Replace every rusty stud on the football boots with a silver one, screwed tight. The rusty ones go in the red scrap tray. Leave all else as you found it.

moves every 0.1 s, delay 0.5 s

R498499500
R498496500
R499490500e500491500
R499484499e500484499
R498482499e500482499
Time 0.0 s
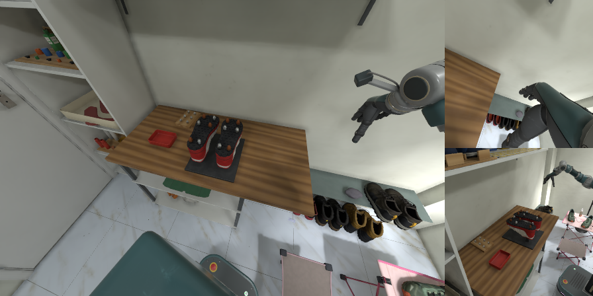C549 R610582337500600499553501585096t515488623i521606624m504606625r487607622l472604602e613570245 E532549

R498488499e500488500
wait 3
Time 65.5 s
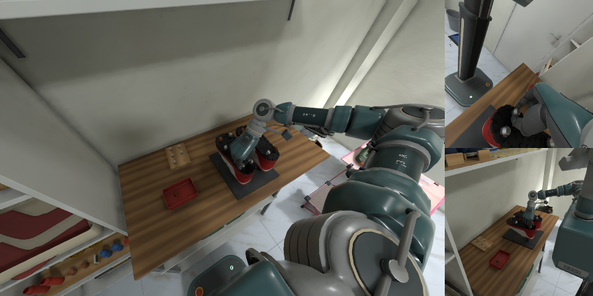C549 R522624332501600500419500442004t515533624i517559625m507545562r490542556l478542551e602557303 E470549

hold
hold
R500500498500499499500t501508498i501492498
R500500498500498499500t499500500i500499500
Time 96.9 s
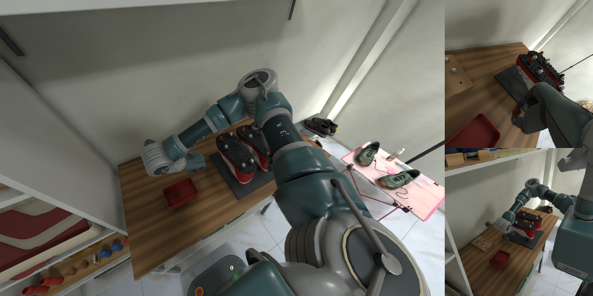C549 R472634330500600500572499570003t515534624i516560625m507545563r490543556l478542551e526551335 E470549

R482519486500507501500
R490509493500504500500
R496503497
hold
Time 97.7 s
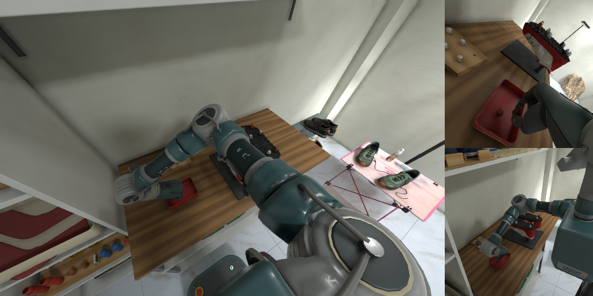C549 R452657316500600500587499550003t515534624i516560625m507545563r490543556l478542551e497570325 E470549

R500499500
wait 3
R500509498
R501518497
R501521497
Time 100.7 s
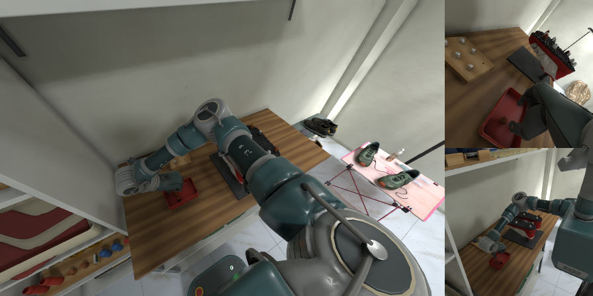C549 R450653325500600500581500559022t515521624i515573625m507543569r490540561l478540555e498566327 E470549

R487503544501468500500e519509506
R491508530501472500500e516511505
R494510517501478501500l500499501e510506503
R497508505500488501500
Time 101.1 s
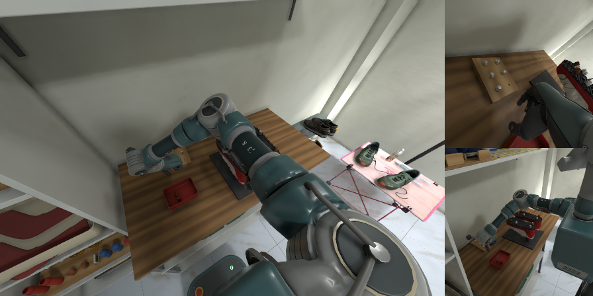C549 R444654347500600500553500585023t515520624i515573626m507543574r490541565l478540558e501564328 E470549

hold
R500501498
R500500499
hold
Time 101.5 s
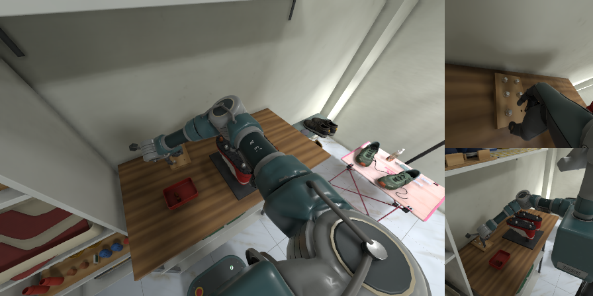C549 R440655363501600500515500599023t515520625i515573626m507543574r490540566l479540559e508566330 E470549

R500503499t500506500i500494500
R499510499
R499514499t500505500i500494500
R499513499t500505500i500494500
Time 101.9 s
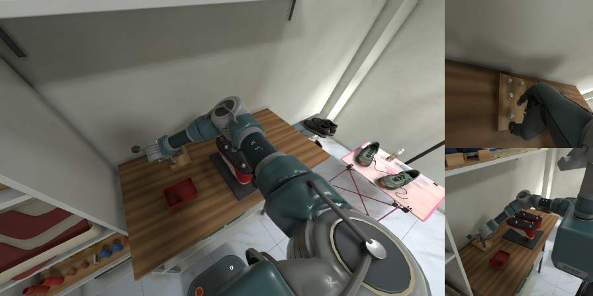C549 R439658364500600500508500600023t515520625i515573626m507543574r490540566l479539560e509567331 E470549

R500508499501501500500t500504500i500494500
R500505498t500505500i500494500
Rt500505500i500494500
Rt500505500i501494500
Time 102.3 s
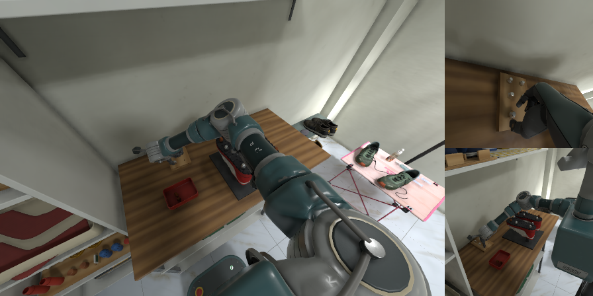C549 R439660365500600500508500600016t515525625i515568626m507543574r490540566l479539560e509569331 E470549

Rt500503500i501492500
Rt500504499i501494498
Rt501509497i502490496m500500498r500501498l500501498
Rt501513495i502488494m500500497r500500497l501500497
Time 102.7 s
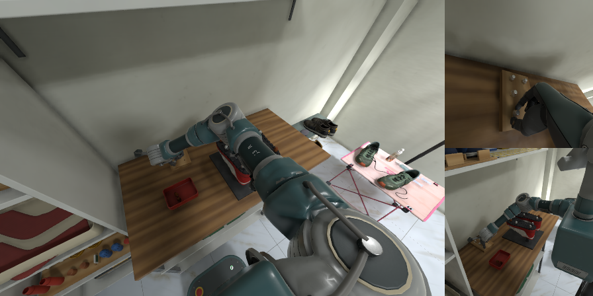C549 R439663365500600500509500600007t515530625i515562626m507543574r490540566l479539560e507571330 E470549

R500497498t501513496m500500497r500500497l501501497
R500491498i502488496m500500497r500500497l501501497
R500488501t501511497m500500497r500500497
R500492505m500500497r500500497l500500498
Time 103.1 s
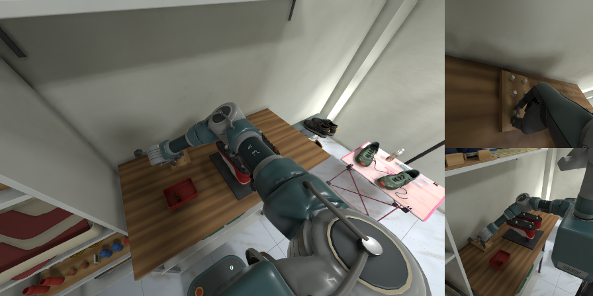C549 R439663365500600501509499600005t515531625i516559627m507543574r490540566l479539559e507571330 E470549

R501501507
R500508504t502512497m500500497r500501497l500500498
R500511500
R500510498m500500497l500501498
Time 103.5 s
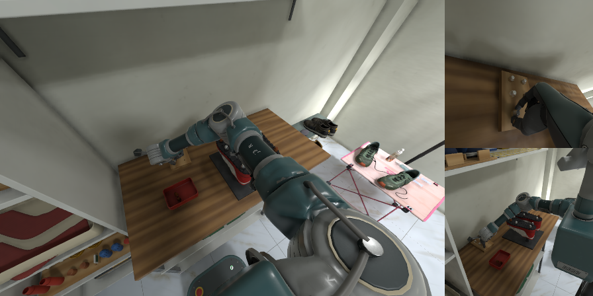C549 R439662364500600500509500600004t515532624i516559626m507544570r490540562l479540555e508571330 E470549

R500508498r500501498
R500508498
R500506498499500500500m500501498r499501499l500501499
hold
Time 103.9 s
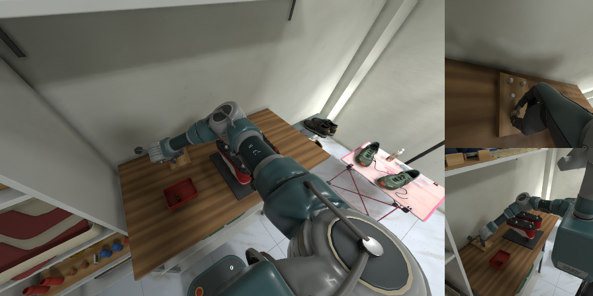C549 R439663367500600500509500600004t515532624i516559626m507544566r490541558l479540553e508571330 E470549

hold
R500497498
R501486498
R504471498500499500500
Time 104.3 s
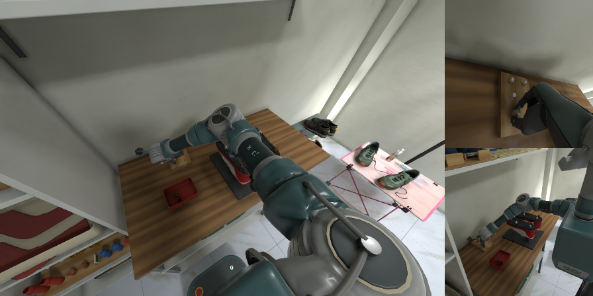C549 R439664368500600501509499600004t515532624i516558626m507544564r490542556l478541552e507572330 E470549

R510459498501498500500
R520455497500496500500
R529456497500496500500
R537459498500496500500
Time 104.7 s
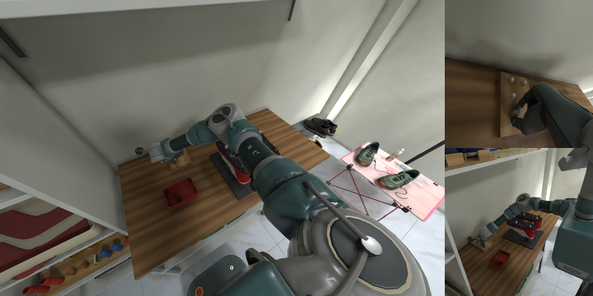C549 R439663367500600500509500600005t515532625i516558626m507545562r490542556l478542551e507572330 E470549

R541462498500496499500
R542464497499495499500
R542464497499495499500
R543465497500495500500
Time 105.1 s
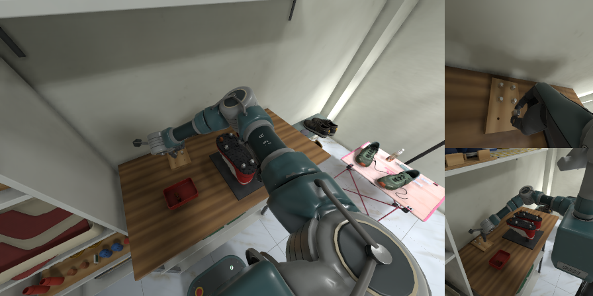C549 R445647366499600500506500600005t515532625i516558626m507545562r490542556l478542551e515562333 E470549

R544466497500496500500
R546469496499496499500
R548474497499496499500
R551482497500495499500
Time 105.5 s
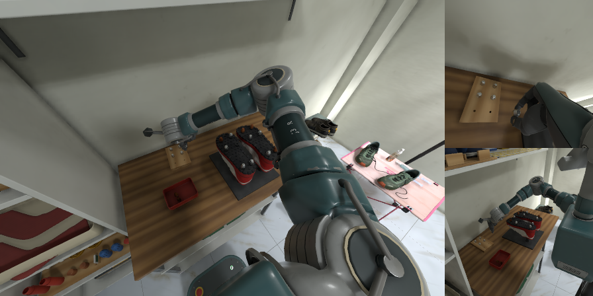C549 R461632366499600500499500600005t515532625i516558626m507545562r490542556l478542551e534550336 E470549

R553488497500495500500e558502475
R554495496500495500500
R554499496499496500500
R550501496499496499500e552524466
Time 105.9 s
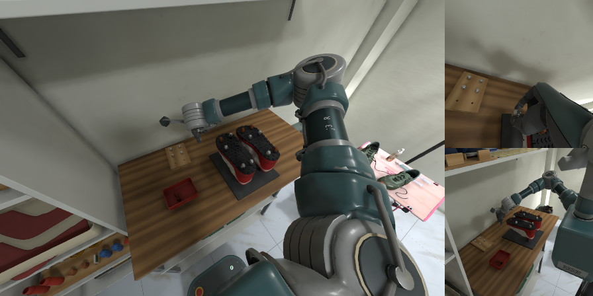C549 R479619365500600500493500600005t515532625i516558626m507545562r490542556l478542551e556543332 E470549

R544500497500496500500
R534501497500496500500
R523500498500497500500
R511500498
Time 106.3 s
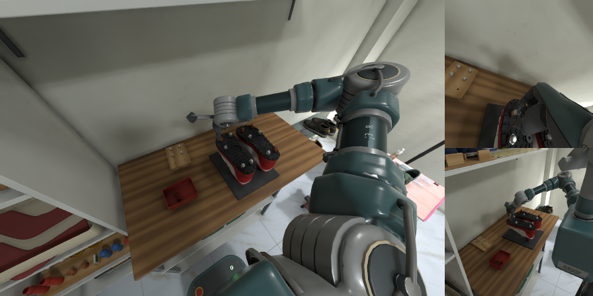C549 R500615364499600500486500599005t515532625i516558626m507545562r490542556l478542551e579543322 E470549

hold
R500499498500500499500t503513496i501490496r500501500
hold
R500499499
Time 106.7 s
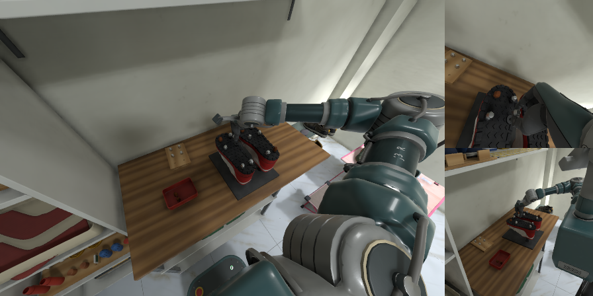C549 R516615363499600500481500598005t515532625i516558626m507545562r490542556l478542551e597552309 E470549

R500504499
R499513500
R499517500
R498515500t500512496i502488496
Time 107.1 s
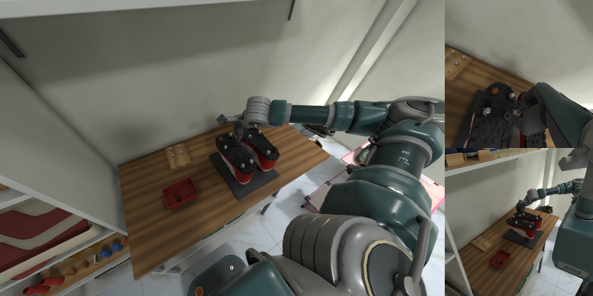C549 R519615363500600500480500598005t516532624i516558625m507545562r490542556l478542551e599553307 E470549

R499510499
R499506499
R500504499
R500503499
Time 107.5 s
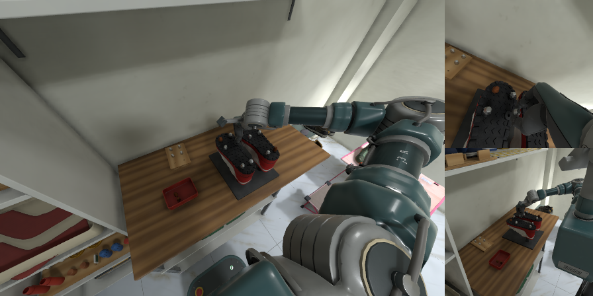C549 R518618363500600500480500598004t517533624i516559625m507545562r490543556l478542551e599553307 E470549

R500502499500506500500
R500501499501517500500
R499501498501532500500e479492520
R499501498500546500500
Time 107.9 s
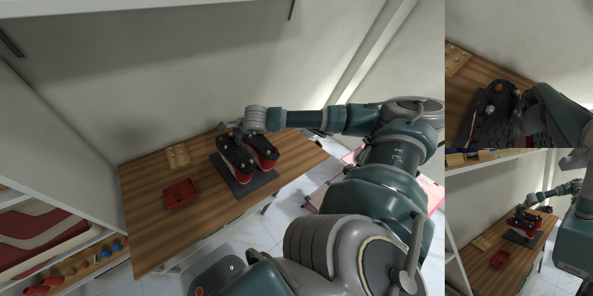C549 R518622364500600500480500598004t516533624i516559625m507545562r490543556l478542551e598553308 E470549

R499500498500555500500
R499500498500558499500e452492533
R499500498500558499500
R498500498500558499500
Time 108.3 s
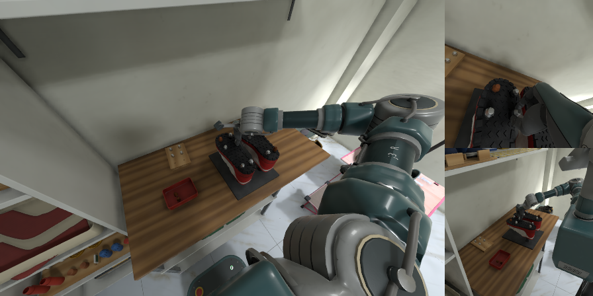C549 R518623364500600500495500600004t516533624i516559625m507545562r490543556l478542551e596553310 E470549

R499500497500559499500
R499500497500559499500e464502515
R499500498500558499500e469497511
R498500498500558500500e471493509
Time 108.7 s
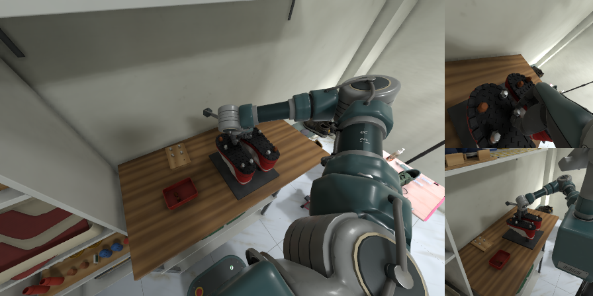C549 R518623364499600500564501577004t516533624i516559625m507545562r490543556l478542551e581549322 E470549

R499500499500558500500
R499500499500558500500e490504503
R500500499500557500500
R499500499500557501500
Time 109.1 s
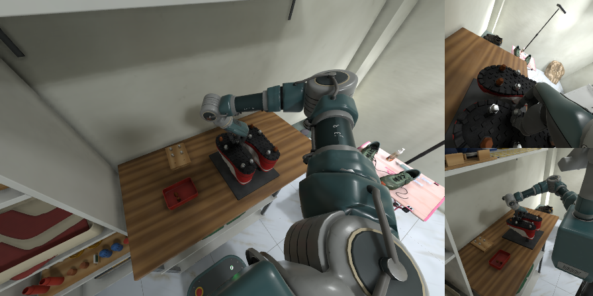C549 R518623363500600501600500507004t516533624i516559625m507545562r490543556l478542551e565550330 E470549

R500500499500557501500
R500500499500558501500
R500500499500558500500e527506491
R500500498500558500500
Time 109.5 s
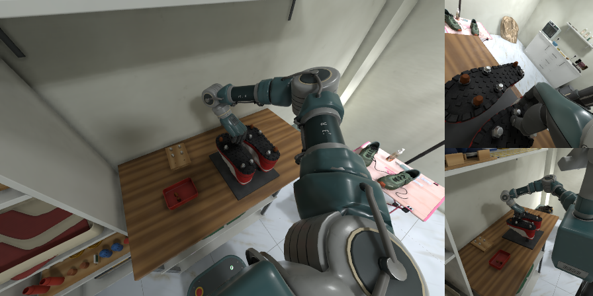C549 R518623363501600500580500440004t516533624i516559625m507545562r490543556l478542551e558549333 E470549

R501500498501557500500
R501499498501557501500
R501499499501558501500
R500499499501558500500
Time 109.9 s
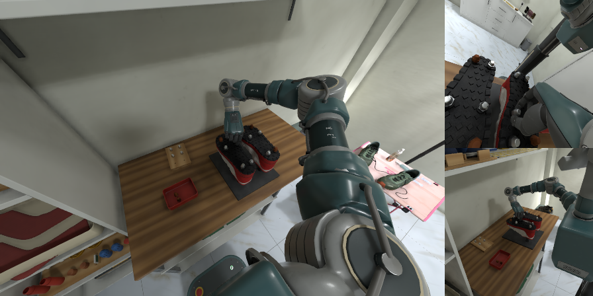C549 R518624364500600500502500400004t516533624i516559625m507545562r490543556l478542551e563553331 E470549

R500499499501557500500
R500499498501555500500t500511497
R500498498501546501500
R499498498502526501500
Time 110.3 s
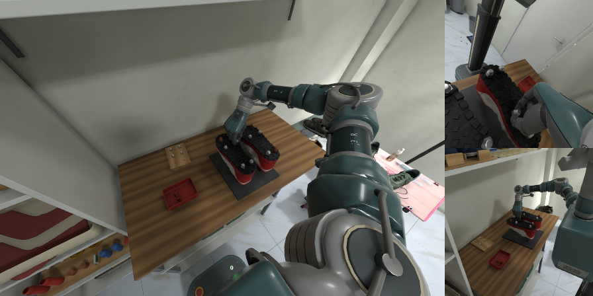C549 R518623364501600500437500422004t516533624i516559625m507545562r490543556l478542551e578554324 E470549

hold
hold
hold
hold
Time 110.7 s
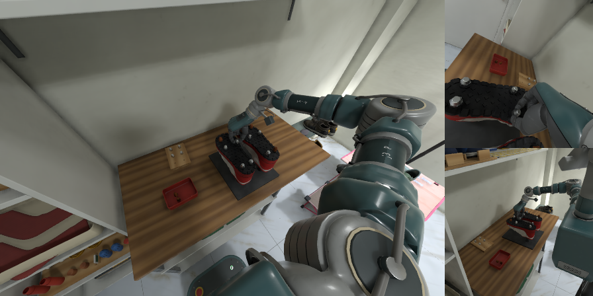C549 R518623364501600499400501490004t516533624i516559625m507545562r490543556l478542551e594555312 E470549

hold
R500499497
R500499497
hold
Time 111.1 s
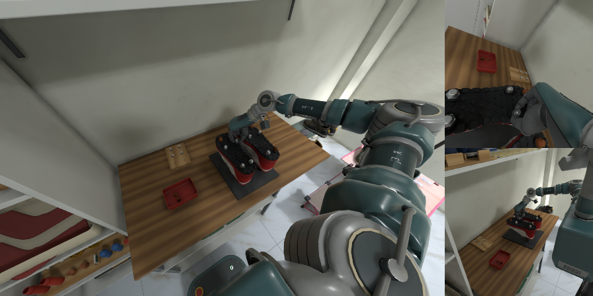C549 R518623364500600500401500513005t515532624i516559625m507545562r490543556l478542551e598555308 E470549

hold
R500497499
R500494499500499500500
R499491498500489500500
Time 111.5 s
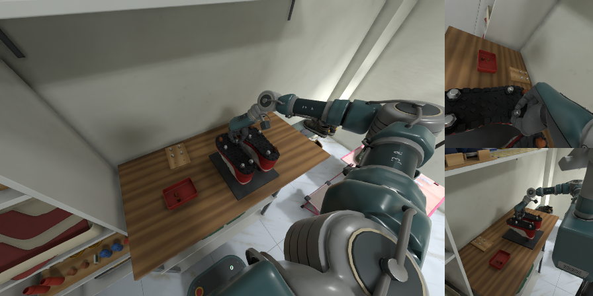C549 R518623364500600500401500513005t515532624i516559625m507545562r490543556l478542551e598555308 E470549

R499491498500476500500
R498490498500460500500
R499489499500449500500e466491530
R498489499499443500500
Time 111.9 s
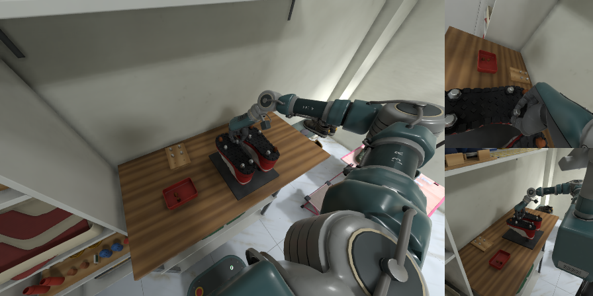C549 R518622364500600500401500513005t515532624i516559625m507545562r490543556l478542551e598555308 E470549

R498489499500442500500
R499492497499442500500
R500493497500442499500
R500496497500442499500
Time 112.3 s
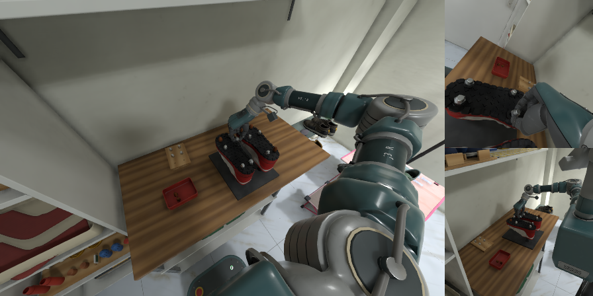C549 R518619364500600500404500474005t515532624i516559625m507545562r490543556l478542551e594555312 E470549

R500498497500442499500e461496517
R500500497500442499500t502512497i502489497
R500499498500442499500e471486509
R501499498500442498500
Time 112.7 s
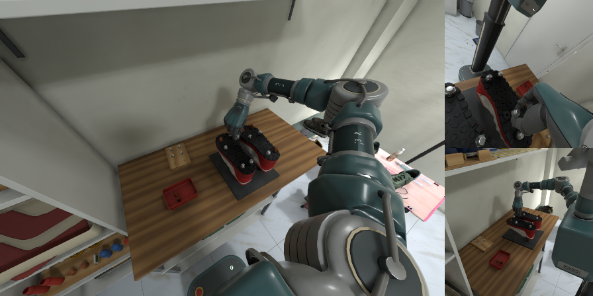C549 R518615363499600500452499412005t515532624i516559625m507545562r490543556l478542551e578552324 E470549

R501499498501442498500e487484502
R501500497501442499500
R501499498500442500500
R501499498500442499500
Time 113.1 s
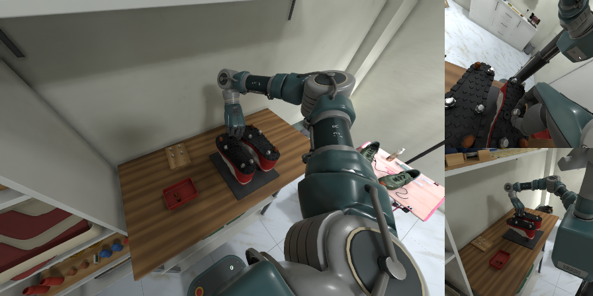C549 R518615363499600500530500405004t515533624i516559626m507545562r490543556l478542551e564550330 E470549

R501499499500443499500
R501500498500443500500e526493489
R501500498500443500500
R501500498500442500500
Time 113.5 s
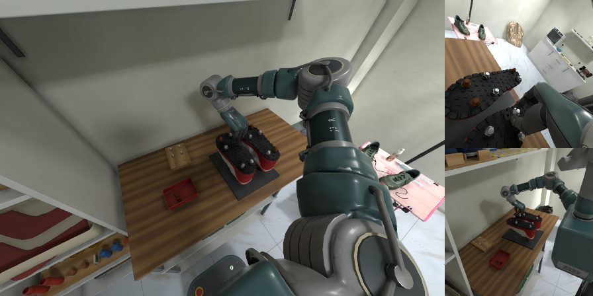C549 R518615362500600500590500456004t516533624i516559626m507545562r490543556l478542551e560544331 E470549

R500500498500442500500
R500500499500443500500e550518472
R500500499500443500500
R500500499499443501500
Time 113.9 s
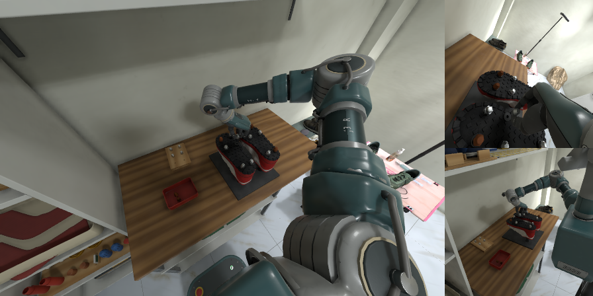C549 R519615362500600500594500534004t516533624i516559626m507545562r490543556l478542551e567541328 E470549

R500499499500446501500
R500499499501464501500
hold
R499499500
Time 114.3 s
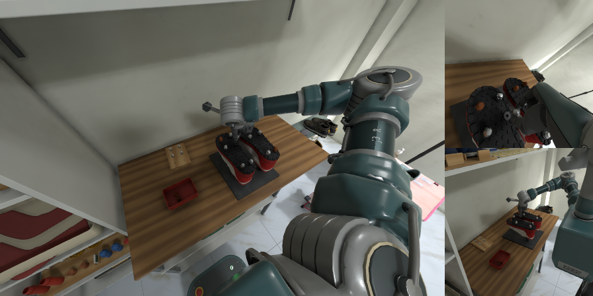C549 R519615362500600500541500591004t516533624i516559626m507545562r490543556l478542551e583544320 E470549

hold
hold
hold
R501510499
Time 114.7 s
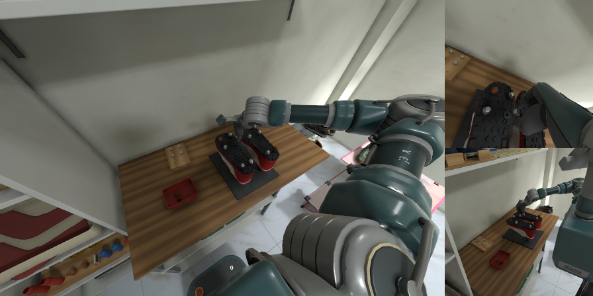C549 R518615362500600500480500598004t516533624i516559626m507545562r490543556l478542551e598552307 E470549

R500520499
R500521499
R500514500
R500508499
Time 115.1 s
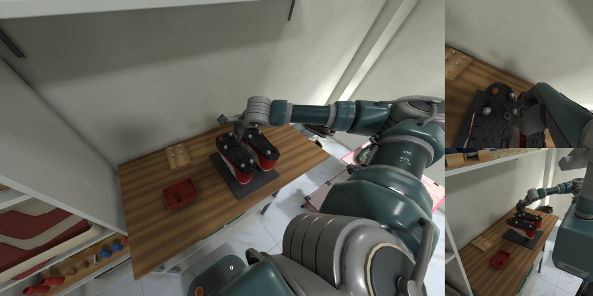C549 R519615363500600500480500598004t516533624i516559626m507545562r490543556l478542551e599552306 E470549

R500506498
R499504498
R500503499500502500500
R500502499500511500500
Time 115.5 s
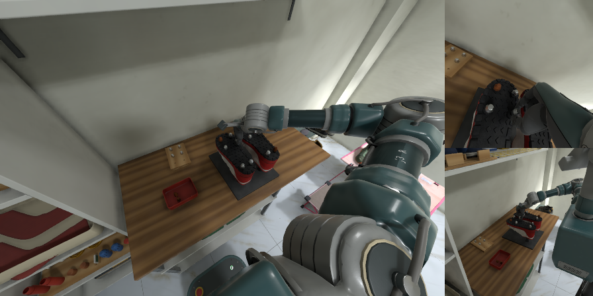C549 R519621363500600500480500598004t516533624i516559626m507545562r490543556l478542551e599553307 E470549

R500502498500524500500
R499502498500540499500
R499502497500551499500
R499502497500557499500
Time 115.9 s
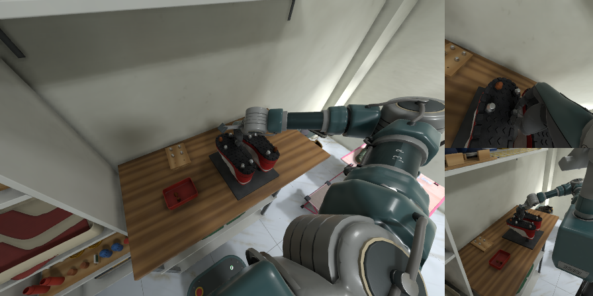C549 R519623363500600500480500598004t516533624i516559626m507545562r490543556l478542551e598553308 E470549

R499501498500559500500
R499501498500559500500e452497527
R498501497500558499500
R498501498500558499500
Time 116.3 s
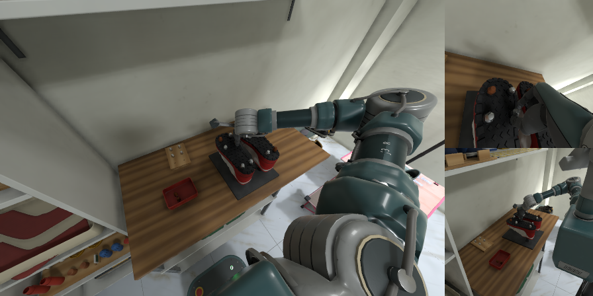C549 R519623363499600500519500598004t515533624i516559626m507545562r490543556l478542551e592552314 E470549

R498501498499559500500e467501513
R498501498500559500500e470494510
R497501499500558500500t504511497i501488496e476494507
R497501499500558500500
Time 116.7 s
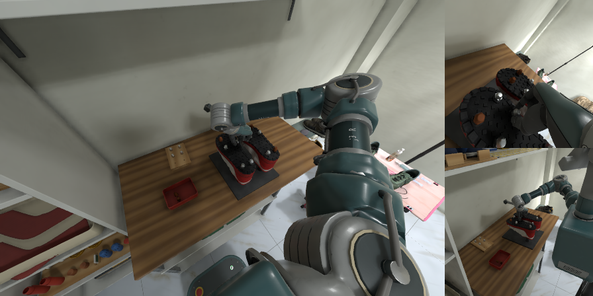C549 R519624363499600500578501563004t514533624i516559626m507545562r490543556l478542551e575550326 E470549

R498501500500559500500
R498501500500559500500
R498501500500558501500e509508498
R499501500500558501500
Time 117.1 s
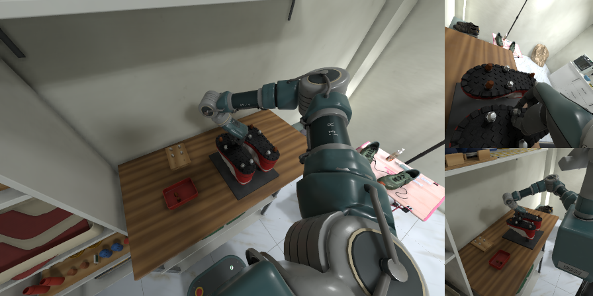C549 R519624362500600501597500477004t514533624i516559626m507545562r490543556l478542551e561549332 E470549

R499501501500559501500
R499501501500559500500
R500500500501559500500
R501500500501558500500
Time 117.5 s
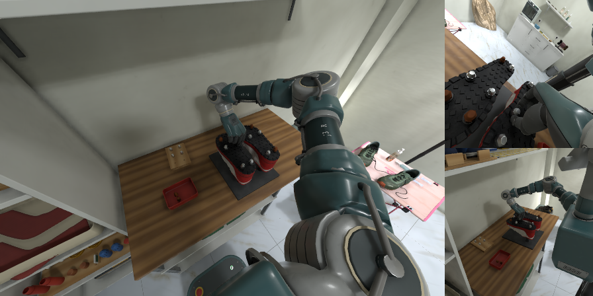C549 R518624363501600500551500414004t516533624i515560626m507545562r490543556l478542551e558551333 E470549

R501499500501558501500
R501499500500559501500t500511497
R501499499500559501500
R501499499501557500500
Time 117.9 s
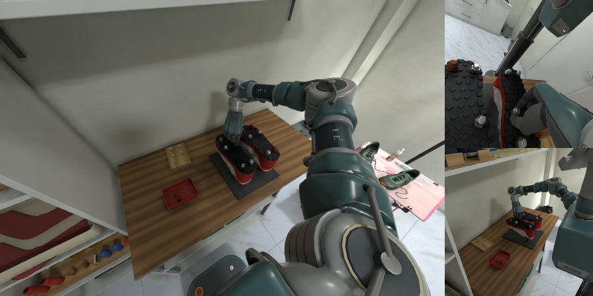C549 R518624363501600500473500404004t517533624i516560626m507545562r490543556l478542551e567554330 E470549

R501499499501554500500
R501498498501537501500
R500498498501517502500
hold
